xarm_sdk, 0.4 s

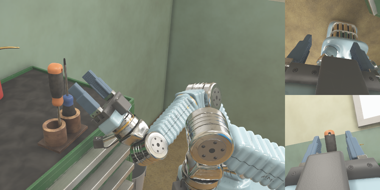R 608 -73 1145, 65 -38 67, -50 -86 0, 60. L 425 203 957, 0 0 -100, 0 -100 0, 94. Camera 631 549 1476, -22 -83 -50, -97 23 4
right.set_servo_cartesian([608.3, -73.1, 1145.1, 0.1, -48.3, 149.6])
right.set_gripper_position(539)
left.set_servo_cartesian([424.8, 203.0, 956.9, 180.0, 0.1, 0.0])
left.set_gripper_position(850)

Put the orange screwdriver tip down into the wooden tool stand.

right.set_servo_cartesian([546.3, -60.3, 1145.8, -0.1, -48.3, 149.7])
left.set_servo_cartesian([424.8, 203.0, 957.0, 180.0, 0.0, 0.0])
